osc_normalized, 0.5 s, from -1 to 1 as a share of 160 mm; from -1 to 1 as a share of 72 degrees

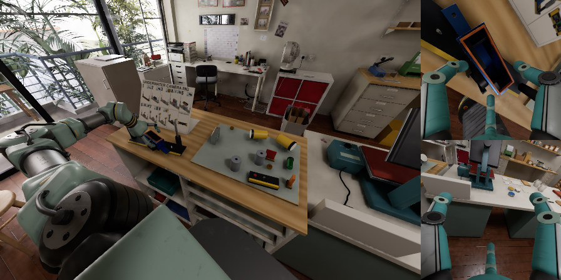R 271 -543 204, 95 10 -29, 2 -97 -25, 142, tips 0 -82 147, 71 41 147, -71 41 147. L 315 708 77, 42 1 -91, 91 2 42, 90, tips 0 54 147, 46 -27 147, -45 -26 147. Base. Head 42 41. Camera 85 57 596, 56 50 -66, 67 -75 0

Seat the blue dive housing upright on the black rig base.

[0.000, 0.000, 0.000, 0.000, 0.000, 0.000, -1.00, 0.000, 0.000, 0.000, 0.000, 0.000, 0.000, 0.000, 0.000, 0.000, 0.034, -0.001, -0.064, -0.009, 0.239, -0.001, -0.24, 0.000, 0.014, 0.000, 0.025, -0.015, 0.000, -0.031, -0.016, 0.000, 0.000, 0.000, 0.000, 0.000, 0.000]
